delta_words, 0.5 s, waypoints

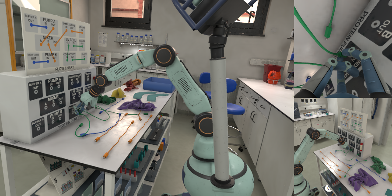R -358 389 1033, -57 81 12, -79 -59 18, 18, tips 0 28 102, 11 -1 141, -12 -3 141. Base. Camera 455, 2 25 97, 100 -8 0

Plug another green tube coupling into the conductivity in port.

R left 14 up 1 away 2 tipnear 1 ccw 2 tipright 2 close 2t500500499i480497487m521498487 B500500500
